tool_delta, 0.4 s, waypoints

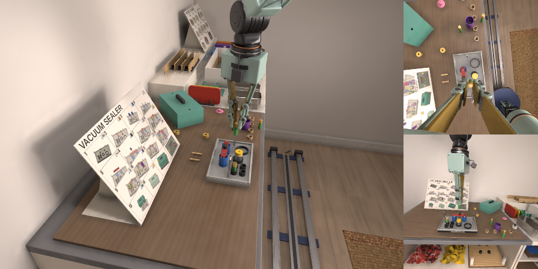R 133 472 810, 0 100 2, 89 1 -45, 13. Base. Camera 674, 1 55 84, 100 -2 0

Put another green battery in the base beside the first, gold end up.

R463522562498497500497
